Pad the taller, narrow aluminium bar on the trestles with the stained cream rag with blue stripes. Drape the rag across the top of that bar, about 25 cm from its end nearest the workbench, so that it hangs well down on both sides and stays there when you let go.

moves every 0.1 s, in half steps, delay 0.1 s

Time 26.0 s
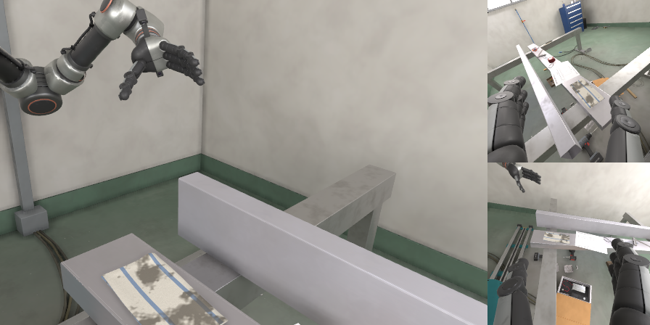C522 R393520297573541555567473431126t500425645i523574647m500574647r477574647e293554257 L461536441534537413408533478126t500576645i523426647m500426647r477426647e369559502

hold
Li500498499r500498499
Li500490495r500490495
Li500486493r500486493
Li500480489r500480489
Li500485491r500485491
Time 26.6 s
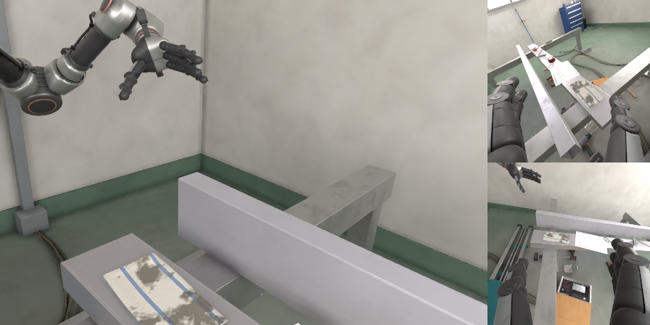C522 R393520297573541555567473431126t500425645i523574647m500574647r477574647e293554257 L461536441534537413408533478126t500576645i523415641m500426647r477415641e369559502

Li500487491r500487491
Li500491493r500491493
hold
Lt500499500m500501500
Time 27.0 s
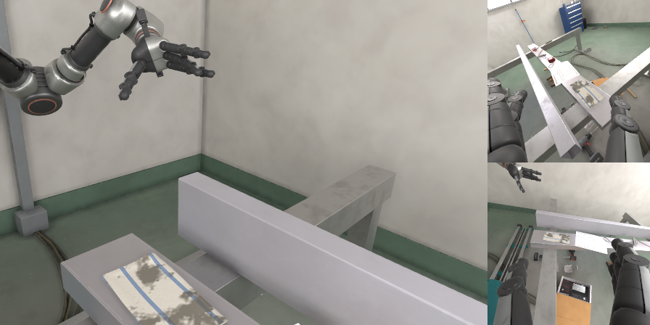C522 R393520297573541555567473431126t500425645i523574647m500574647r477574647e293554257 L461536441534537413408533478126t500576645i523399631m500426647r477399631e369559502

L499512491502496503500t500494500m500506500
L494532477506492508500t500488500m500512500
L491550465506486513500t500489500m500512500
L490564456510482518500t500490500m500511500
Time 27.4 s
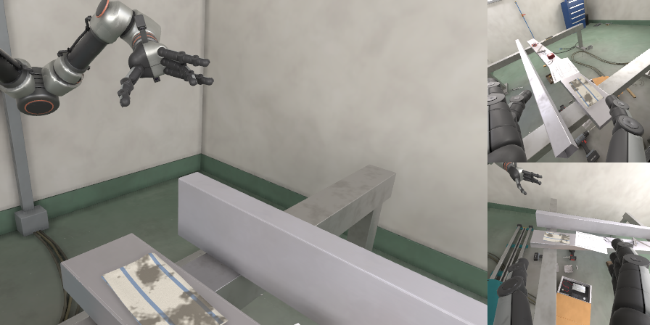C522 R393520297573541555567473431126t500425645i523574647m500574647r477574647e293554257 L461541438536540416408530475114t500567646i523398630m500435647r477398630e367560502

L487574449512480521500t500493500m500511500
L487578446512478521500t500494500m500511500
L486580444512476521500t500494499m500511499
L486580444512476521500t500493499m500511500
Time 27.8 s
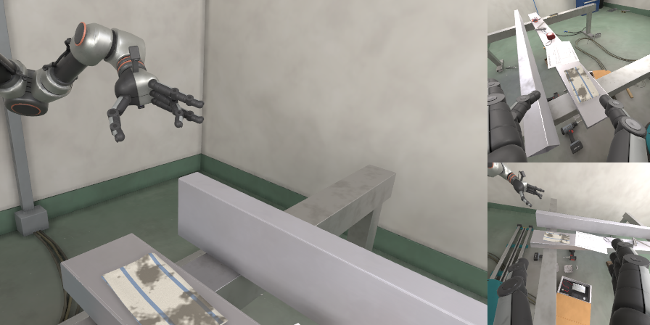C522 R393520297573541555567473431126t500425645i523574647m500574647r477574647e293554257 L458558427541553426409518462092t500559646i523398630m500449647r477398630e362561501

L486580444512478521500t500492499m500512500
L488580443513478523500t500492499m500512500e516536467
L489580445513476523500t500491500m500510500
L489580445513476520500t500491500m500505500
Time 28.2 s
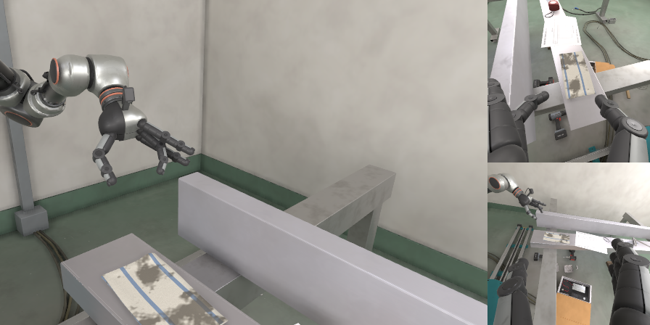C522 R393520297573541555567473431126t500425645i523574647m500574647r477574647e293554257 L455576414542566438415506448070t500551645i523398630m500462647r477398630e363566496

L488574450512480518500t500490500m500503500
L490562456510484518500t500491500
L493546468507486514500t500490500
L495530479506490508500t500495499i500500499m500511498r500500499
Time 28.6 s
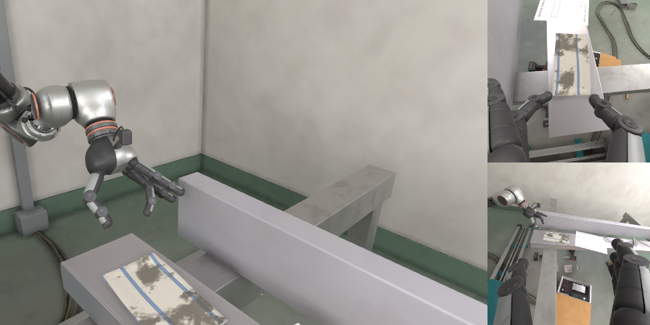C522 R393520297573541555567473431126t500425645i523574647m500574647r477574647e293554257 L453592404541577450423500436057t500541645i523398630m500466647r477398630e367575486

L497518488503496505500t500499500i500499499m500501500r500499499
Lt500497500m500502500
Li500496496m500495501r500496496
Lt500498500i500497497r500497497
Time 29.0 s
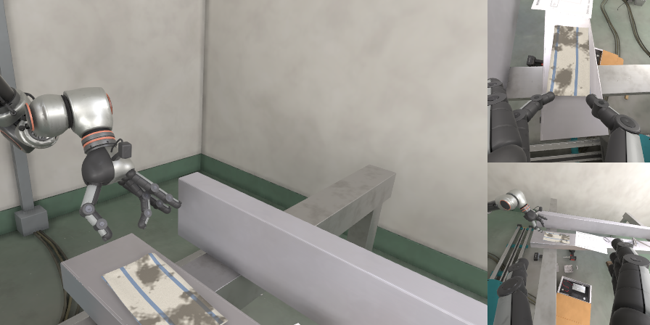C522 R393520297573541555567473431126t500425645i523574647m500574647r477574647e293554257 L452595402540579453425499434049t500536645i523400631m500470646r477400631e369578482

Li500497497r500497497
L504510495m500499500
L509524489
L514536481
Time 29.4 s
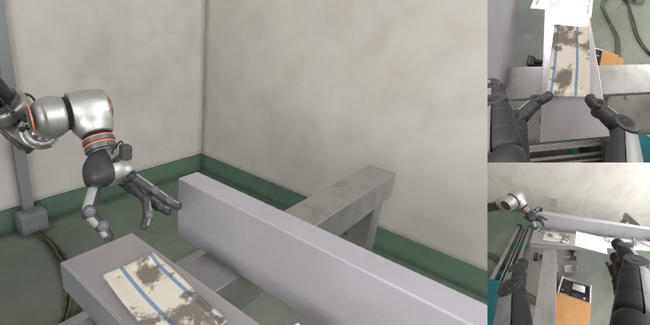C522 R393520297573541555567473431126t500425645i523574647m500574647r477574647e293554257 L453597401540579453425499434050t500535645i523400631m500467647r477400631e369578482

L516546477
L514548478
L512542482
L508534487
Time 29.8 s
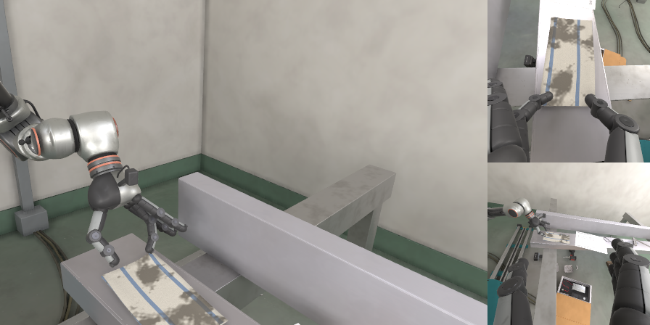C522 R393520297573541555567473431126t500425645i523574647m500574647r477574647e293554257 L456606396540579453425498434050t500535645i523400631m500467647r477400631e369581477

L504526495
L503518498
L502514499
hold
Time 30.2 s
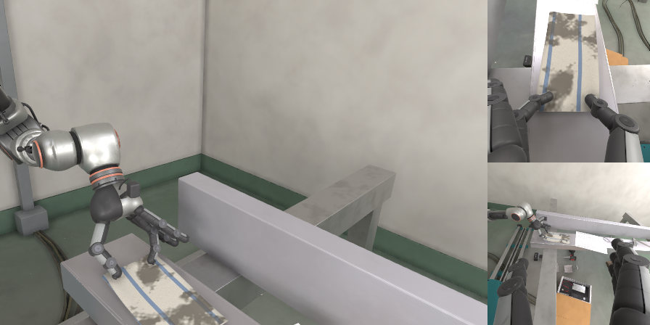C522 R393520297573541555567472432126t500425645i523574647m500574647r477574647e293554257 L457610395541578453425499434050t500535645i523400631m500468646r477400631e369583474

L502514499m500499501
hold
Lt500499501
hold
L502512499m500498502
L502508499i500498498r500498498
Lt500495500m500504501
L502508499m500505500
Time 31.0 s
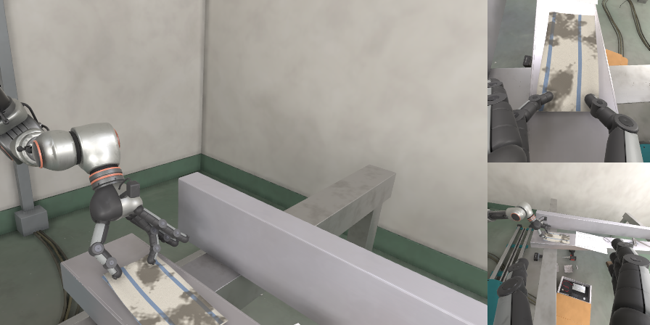C522 R393520297573541555567472431126t500425645i523574647m500574647r477574647e293554257 L457610395540578453425499434049t500535645i523400631m500468646r477400631e369583474

Lt500495500i500497497r500497497
Lt500495500m500505500
Lt500495500m500505500
L500508500t500494500
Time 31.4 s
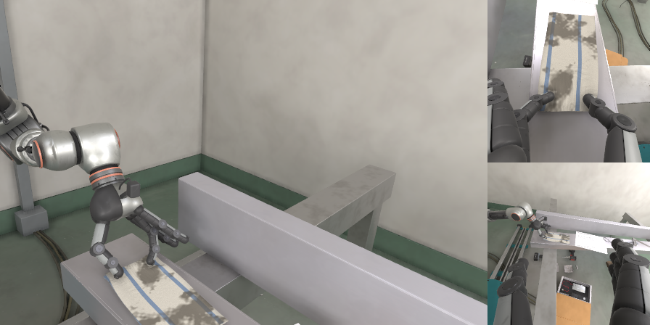C522 R393520297573541555567472431126t500425645i523574647m500574647r477574647e293554257 L457610395540578453425499434044t500532645i523401632m500470646r477401632e369583474

Lm500505500
Lt500494499
Lm500504500
Lt500494499m500504500
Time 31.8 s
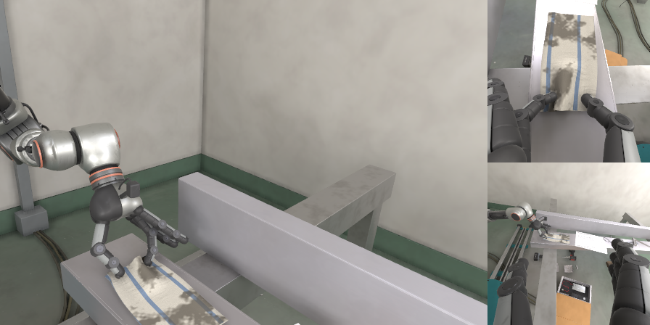C522 R393520297573541555567472431126t500425645i523574647m500574647r477574647e293554257 L457610395540578453425498434037t500529645i523401632m500474646r477401632e369583474

Lt500495500m500504500
Lm500504500
Lt500496500m500504500
Lt500495500m500504500
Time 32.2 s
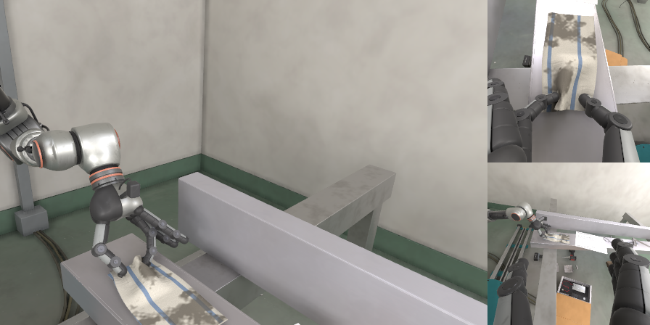C522 R393520297573541555567472431126t500425645i523574647m500574647r477574647e293554257 L457610395540578453425499434029t500525645i523401632m500478646r477401632e369583474

Lm500504500
Lt500495500m500504501
Lt500495500m500504501
Lt500494500m500504500
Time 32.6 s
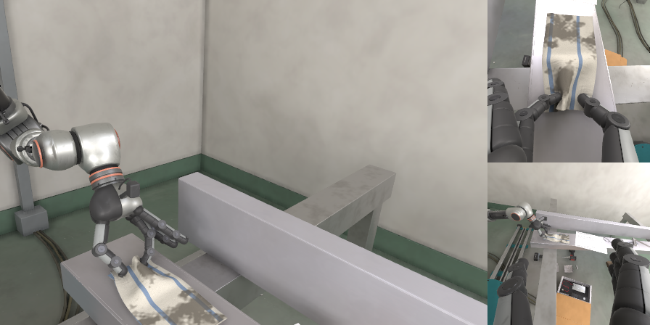C522 R393520297573541555567472431126t500425645i523574647m500574647r477574647e293554257 L457610395540578452425498434023t500523645i523401632m500482646r477401632e369583474

Lt500494500m500505500
Lt500494500m500505500
Lt500494499m500505500
Lt500493499m500505500
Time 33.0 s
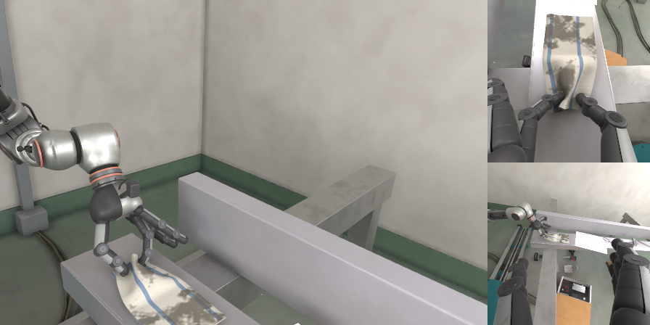C522 R393520297573541555567472431126t500425645i523574647m500574647r477574647e293554257 L457610395540578452425498434015t500519646i523401632m500487647r477401632e369583474

Lm500505500
Lt500494500m500505500
Lt500495500m500505500
Lt500495500m500505500
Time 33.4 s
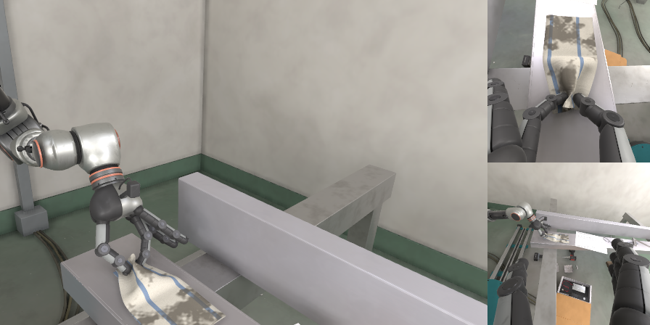C522 R393520297573541555567472431126t500425645i523574647m500574647r477574647e293554257 L457610395540578452425498434005t500515645i523401632m500492647r477401632e369583474

Lt500494500m500506500
Lt500493499
Lt500493499
Lt500491496i500497497m500512494r500497497
Lt500482492i500500499m500525486r500500499
Lt500475486i500503502m500535476r500503502
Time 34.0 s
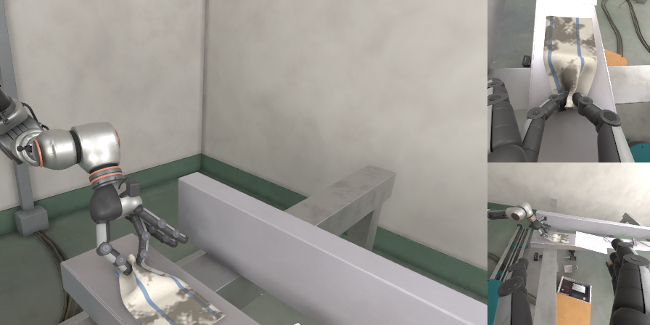C522 R393520297573541555567472431126t500425645i523574647m500574647r477574647e293554257 L457610395540578452425498434001t500514646i523401632m500495648r477401632e369583474

Lt500473486i500505504m500536475r500505504
Lt500474486i500504503r500504503
Li500503502r500503502
hold
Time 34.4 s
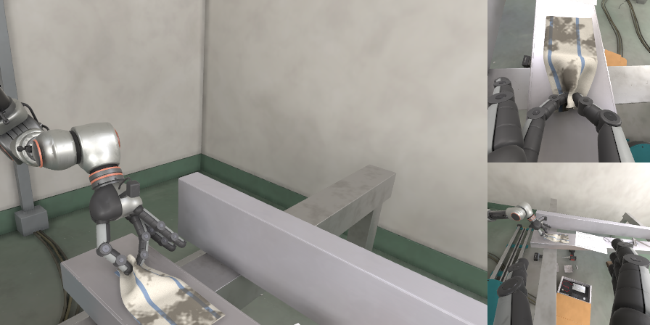C522 R393520297573541555567472431126t500425645i523574647m500574647r477574647e293554257 L457610395540578452425498434000t500513646i523408638m500496648r477408638e369583474

hold
L503498501i500499499r500499499
L504482499503498501500
L508458497502494499500
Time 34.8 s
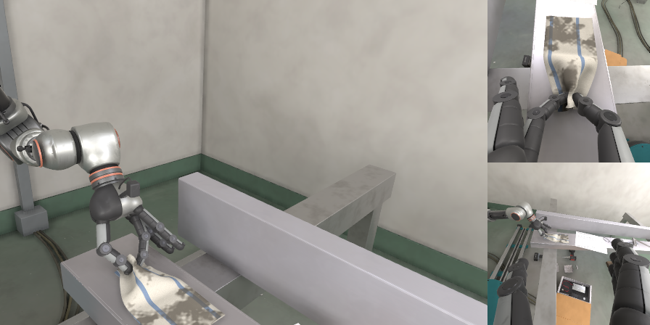C522 R393520297573541555567472431126t500425645i523574647m500574647r477574647e293554257 L457610395540579453425498434000t500513646i523413642m500496648r477413642e369583474

L511436495500488500500t500480490i500497498m500528483r500497498e528500491
L515422494500480500500t500486494i500497498m500520490r500497498e537504480
L522416493501474497500t500485494m500521489e545510463
L526414492501468497500e553510450
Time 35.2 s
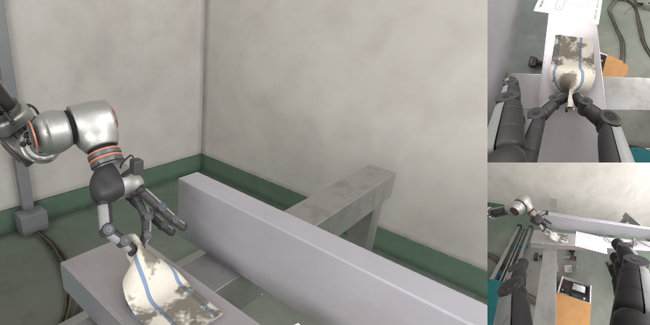C522 R393520297573541555567472431126t500425645i523574647m500574647r477574647e293554257 L460597394544579457432499427000t500513646i523415643m500495648r477415643e375583471

L528412491500466500500t500482492i500496497m500525486r500496497e564506442
L528412491500466500500t500480490m500528483e573500436
L528412491501466497500t500478489m500531480e579492435
L526414492501468497500t500476488m500534478e580486433
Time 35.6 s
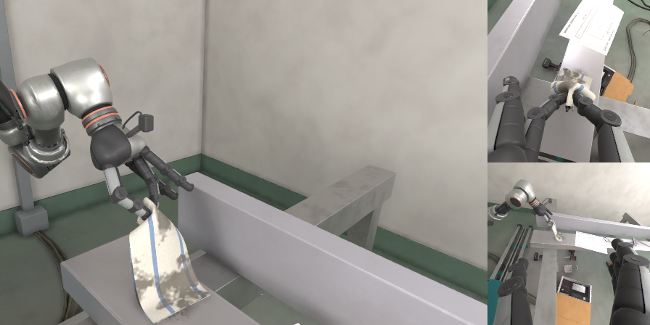C522 R393520297573541555567473431126t500425645i523574647m500574647r477574647e293554257 L466577393555578469452499412000t500513646i523416643m500495648r477416643e389585459

L524420493502470499500t500478489m500531480e579478435
L520436494500476500500t500476488m500534478e564478445
L514456495500482500500t500478489m500531480e542482462
L508478497500490500500t500484493i500496497m500523487r500496497
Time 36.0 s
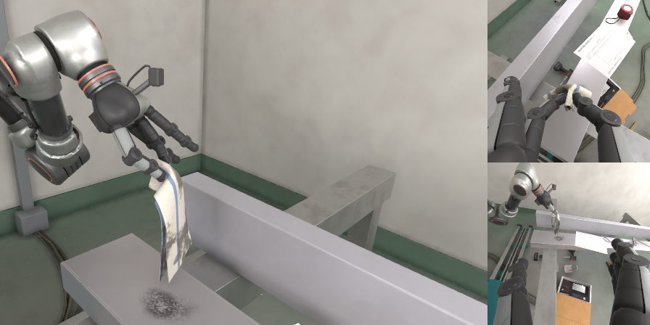C522 R393520297573541555567473431126t500425645i523574647m500574647r477574647e293554257 L471560391561577483473500404000t500513646i523416643m500495648r477416643e405581445

L504492499t500486494m500520489
Li500495497r500495497
hold
hold
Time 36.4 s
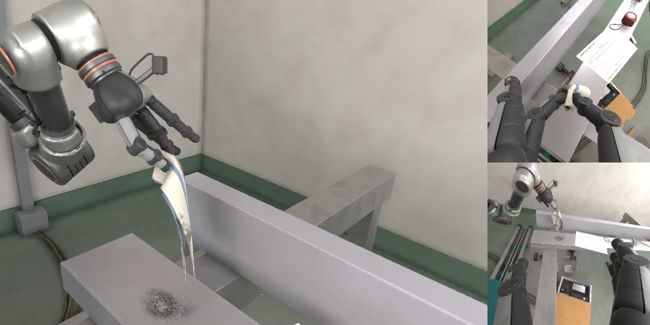C522 R393520297573541555567473431126t500425645i523574647m500574647r477574647e293554257 L472557391562577485477500403000t500513646i523417644m500495648r477417644e408579442

hold
hold
hold
hold
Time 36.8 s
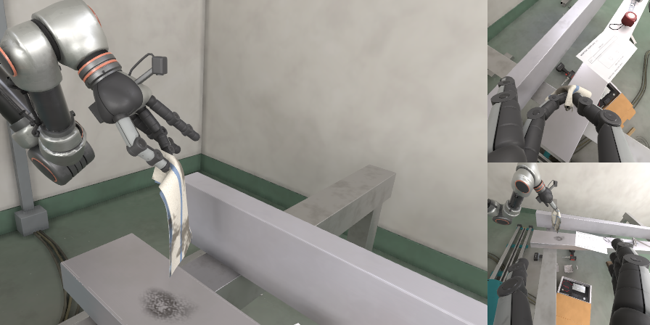C522 R393520297573541555567473431126t500425645i523574647m500574647r477574647e293554257 L472557391562577485477500403000t500513646i523413641m500495648r477413641e408579443

hold
hold
hold
hold
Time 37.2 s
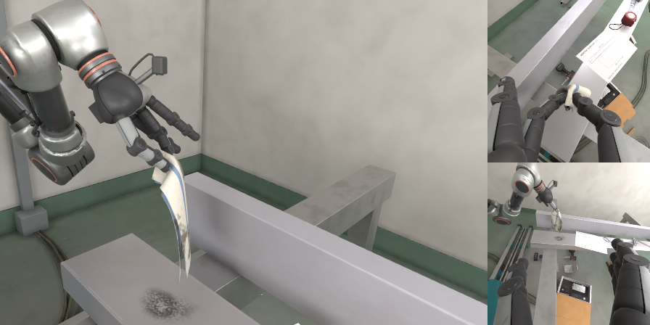C522 R393520297573541555567473431126t500425645i523574647m500574647r477574647e293554257 L472557391562577485477500403000t500513646i523412641m500495648r477412641e408579443

hold
hold
hold
L518486505500492500500e533472531
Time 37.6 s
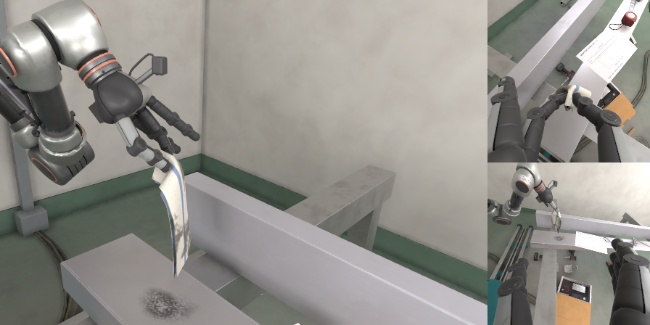C522 R393520297573541555567473431126t500425645i523574647m500574647r477574647e293554257 L472557391562577485477500403000t500513646i523412641m500495648r477412641e408579443

L536472510501482497500e565438557
L552460516501476497500m500522488e580414564
L561454519500470500500e581398556
L567448520500468500500t500483493m500525486e578388544
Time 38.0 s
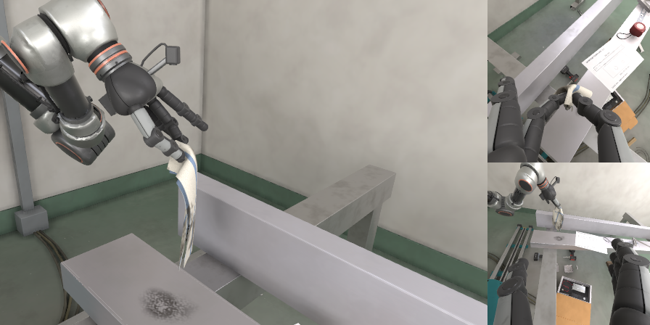C522 R393520297573541555567473431126t500425645i523574647m500574647r477574647e293554257 L479552393564577493489501401000t500513646i523412641m500495648r477412641e420568452

L571446522499466498500t500481491m500528483e569390531
L571450527499466498500t500479489m500531480e556402518
L571456529499466498500t500477488m500534477e541420506
L570468535499466498500t500475487m500537475e529440497
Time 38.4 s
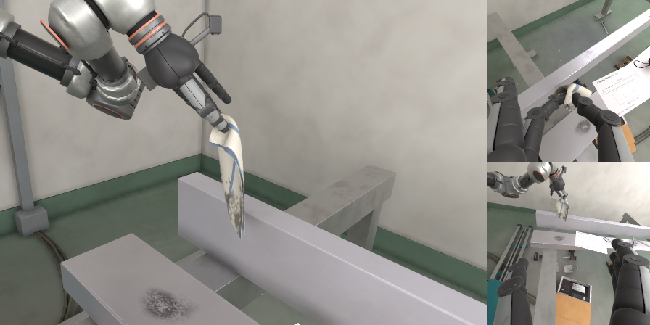C522 R393520297573541555567473431126t500425645i523574647m500574647r477574647e293554257 L495541399564576511515501401000t500512645i523412641m500495648r477412641e435544459

L570480542501466497500e520458491
L570490549501466497500e514476488
L569496552501466497500m500537474e512486482
L566502552501466497500e511490478
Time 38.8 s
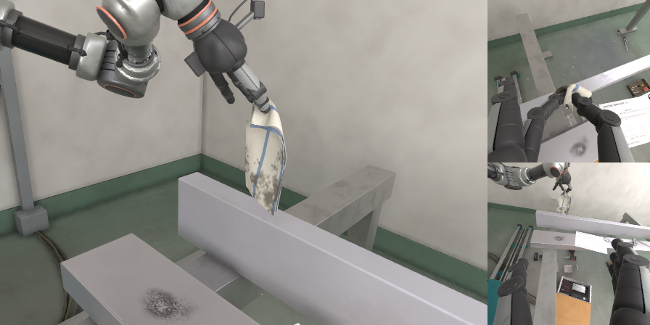C522 R393520297573541555567472431126t500425645i523574647m500574647r477574647e293554257 L510535409559576527541501409000t500512645i523412641m500495648r477412641e440534457

L561508548501468497500e511490473
L551522540501472497500e507504471
L538538527501476497500e501522466
L523560513501480497500e494544458
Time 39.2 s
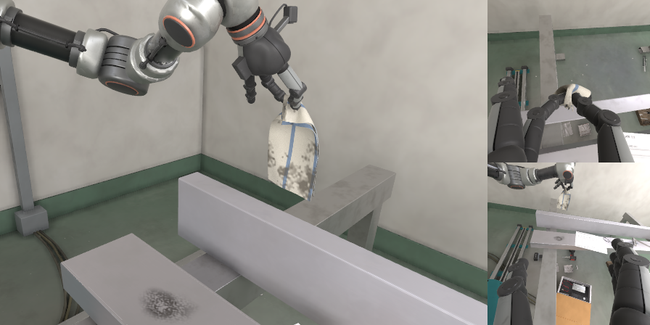C522 R393520297573541555567472431126t500425645i523574647m500574647r477574647e293554257 L524537420551575541562500422000t500512645i523412641m500495648r477412641e442532451

L508578502502486499500e485560460
L496586493502490499500e476568461
L488586486502490499500t500478489m500534478e472568459
L481576479502492499500t500481491m500530482e472562459
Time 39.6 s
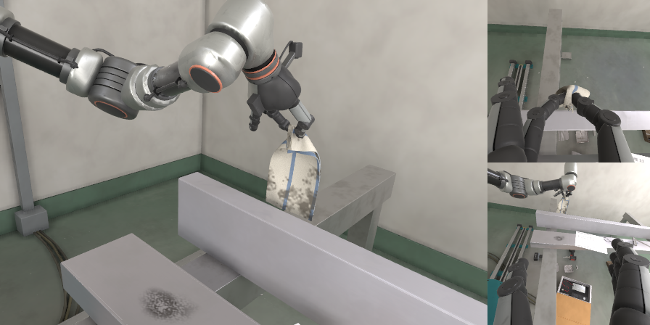C522 R393520297573541555567473431126t500425645i523574647m500574647r477574647e293554257 L526553421547575547571500430000t500512645i523412641m500494648r477412641e439544443

L473562470502496499500t500486494m500523488e470556460
L465546463502498499500t500487495m500521489e470550460
L461538456e472544459
L460536455e470542460
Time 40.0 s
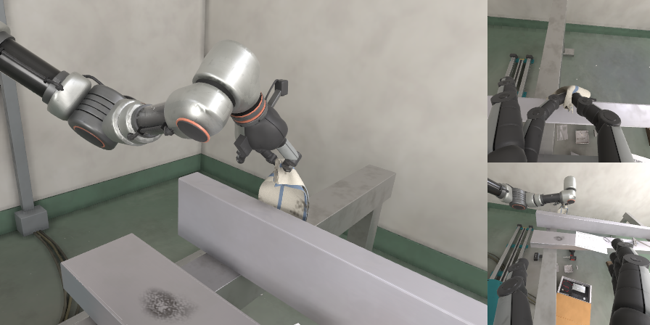C522 R393520297573541555567473432126t500425645i523574647m500574647r477574647e293554257 L521567415545574549574500433000t500512645i523412641m500494648r477412641e433556434

L461540456e469540461
L466546460e467538462
L469552465500498500500e465536463
L474556472e463534467
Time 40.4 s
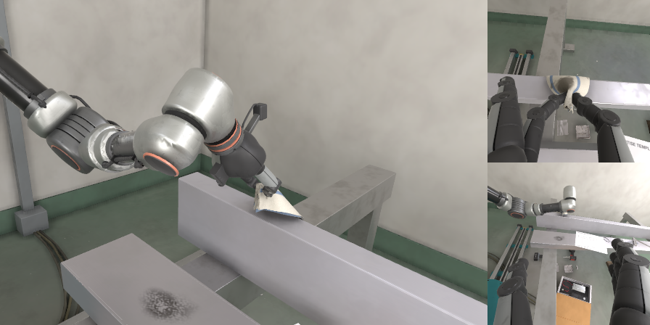C522 R393520297573541555567473431126t500425645i523574647m500574647r477574647e293554257 L512577405545574550574500433000t500512646i523412641m500494648r477412641e424567424

L481556479e464532469
L487554485e468526474
L492550491e472522480
L497542495e477516484
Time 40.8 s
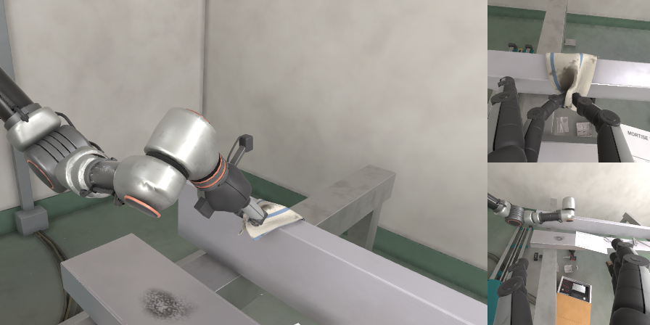C522 R393520297573541555567473431126t500425645i523574647m500574647r477574647e293554257 L508588401545574550574500433000t500512646i523412641m500494648r477412641e418572419

L499534498e484512487
L500522500e488508489
L502512503e492504491
L501506502
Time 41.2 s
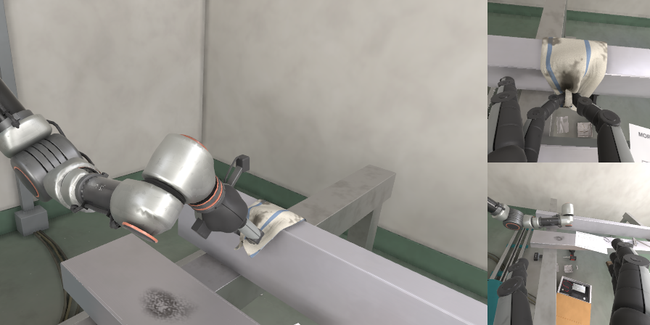C522 R393520297573541555567473431126t500425645i523574647m500574647r477574647e293554257 L507595400545574550574500433000t500512646i523412641m500494648r477412641e414575416

hold
hold
hold
hold
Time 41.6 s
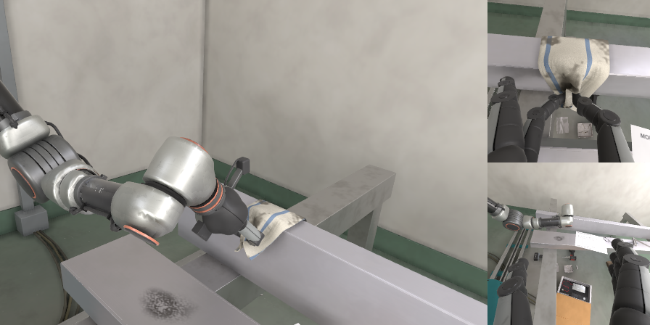C522 R393520297573541555567473431126t500425645i523574647m500574647r477574647e293554257 L508596400545574550574500433000t500512646i523412641m500494648r477412641e413575415

hold
hold
hold
hold
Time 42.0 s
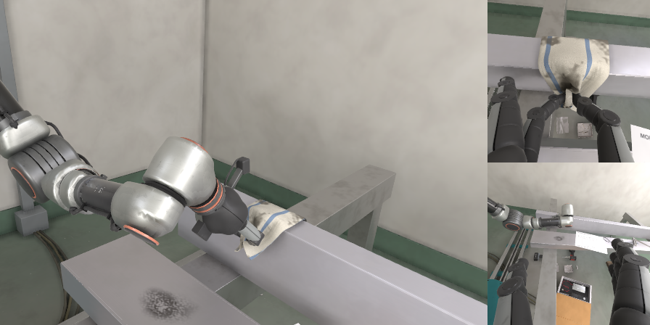C522 R393520297573541555567473431126t500425645i523574647m500574647r477574647e293554257 L508596400545574550574500433000t500512646i523412641m500494648r477412641e413575415

hold
hold
Lt500488495i500498499m500520490r500498499
Lt500492496i500496497m500512493r500496497e496502491
L499500498t500497499i500489492m500501497r500489492
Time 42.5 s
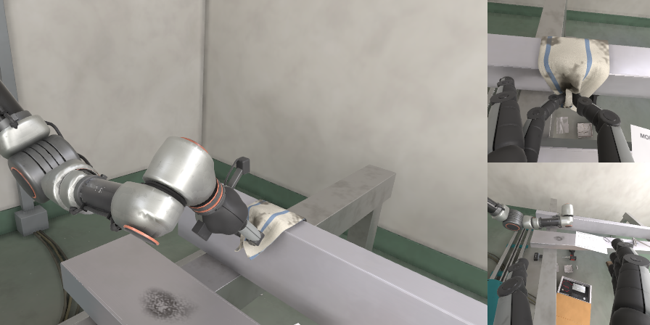C522 R393520297573541555567473431126t500425645i523574647m500574647r477574647e293554257 L508596400545574550574500433000t500512646i523412641m500494649r477412641e413575415

L499500498t500500499m500496498
Lm500496499
Lt500501500i500495496m500497499r500495496
Lt500503500i500496496m500496499r500496496
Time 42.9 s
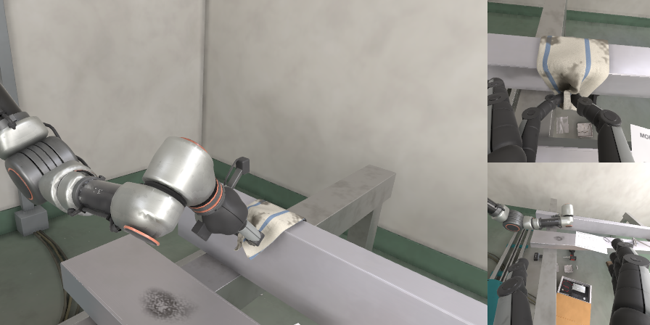C522 R393520297573541555567473431126t500425645i523574647m500574647r477574647e293554257 L507596400545574550574500433004t500511645i523402633m500490647r477402633e413576414

L499500498t500504500i500496496m500496500r500496496e495502489
Lt500504500i500496497m500496500r500496497e492504484
L498500497t500506500i500498498m500495500r500498498
L497498495i500496497m500496500r500496497e493502486
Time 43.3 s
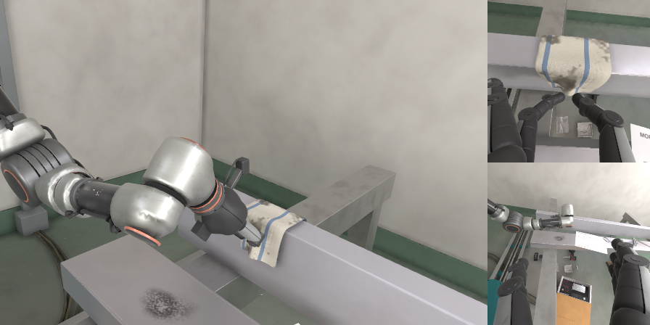C522 R393520297573541555567473431126t500425645i523574647m500574647r477574647e293554257 L507596400545574550574500433012t500515645i523400631m500486646r477400631e412576412

L494494494t500508500i500498498m500493500r500498498e489502481
L492492491t500504500m500496500e489502481
L489488488t500508500m500492500e491502480
L487484485t500504500i500498498m500497500r500498498e488500475
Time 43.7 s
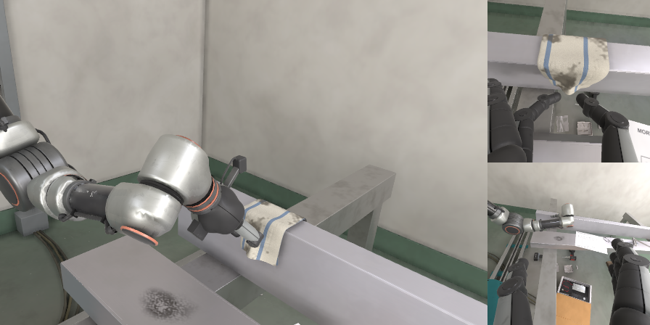C522 R393520297573541555567473431126t500425645i523574647m500574647r477574647e293554257 L506595398545574550574500433024t500522645i523399631m500480646r477399631e410577409

L484480484t500508500i500497497m500492500r500497497e486500468
L482474481t500504500m500497500e484498462
L481464479t500508500m500492500e485494457
L481454479t500504500m500497500e485490452
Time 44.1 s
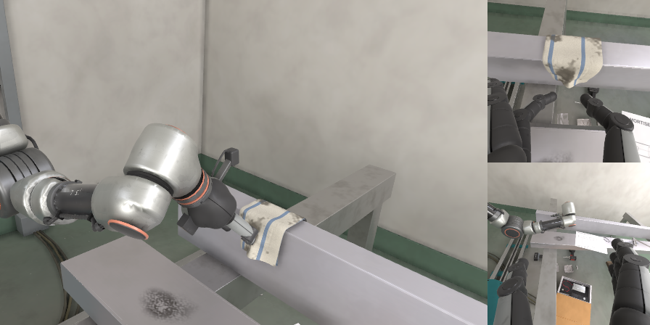C522 R393520297573541555567473431126t500425645i523574647m500574647r477574647e293554257 L502588394545574549574500433039t500529645i523400631m500472646r477400631e406576399

L480448477t500508500m500492500e485486445
L479444476t500503500m500497500e483480439
L479442476t500508500m500492500e482476435
L479444476t500504500m500497500e485474438
